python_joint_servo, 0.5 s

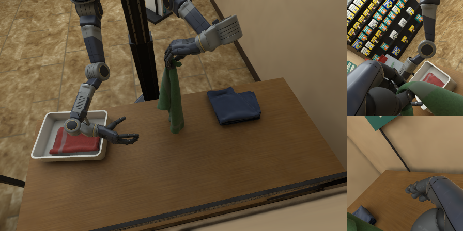R joints 8 56 26 28 52 -94 -23, 619 -117 313, -40 85 -35, 90 43 0, 96, tips 15 -12 123, 21 106 124, 4 106 125, -13 107 122, -28 104 102. L joints 22 83 -30 55 105 -115 -71, 518 115 562, 2 -36 -93, 42 85 -31, 0, tips 26 -57 120, 20 -74 125, 5 -44 124, -13 -56 122, -28 -58 109. Torso joints 759. Base. Camera 1041 16 1079, -50 9 -86, 20 98 -1
right.servo_j([0.145, 0.982, 0.453, 0.483, 0.904, -1.639, -0.396])
right.gripper.move(0.096)
right.move_thumb(0.015, -0.012, 0.123)
right.move_index(0.021, 0.106, 0.124)
right.move_middle(0.004, 0.106, 0.125)
right.move_ring(-0.013, 0.107, 0.122)
right.move_little(-0.028, 0.104, 0.102)
left.servo_j([0.383, 1.444, -0.526, 0.954, 1.835, -2.006, -1.232])
left.gripper.move(0.000)
left.move_thumb(0.026, -0.057, 0.120)
left.move_index(0.020, -0.074, 0.125)
left.move_middle(0.005, -0.044, 0.124)
left.move_ring(-0.013, -0.056, 0.122)
left.move_little(-0.028, -0.058, 0.109)
torso.move(0.759)
base.move(0.000, 0.000, 0.000)

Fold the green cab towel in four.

right.servo_j([-0.014, 0.875, 0.456, 0.698, 0.938, -1.688, -0.307])
right.move_ring(-0.012, 0.106, 0.122)
right.move_little(-0.029, 0.104, 0.102)
left.servo_j([0.382, 1.445, -0.526, 0.953, 1.836, -2.007, -1.231])
left.move_thumb(0.018, -0.067, 0.115)
left.move_index(0.021, -0.066, 0.124)
left.move_middle(0.005, -0.040, 0.122)
left.move_ring(-0.013, -0.057, 0.122)
